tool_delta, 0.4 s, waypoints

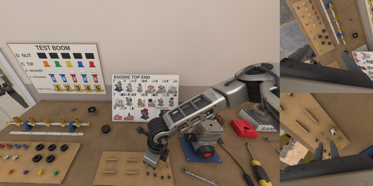R 58 484 209, 0 100 0, 52 0 86, 22. L -414 226 221, -15 96 25, 63 -10 77, 110. Base. Camera 538, 0 55 83, 100 0 0

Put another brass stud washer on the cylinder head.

R499503526499501500500 L500500500 B500500500
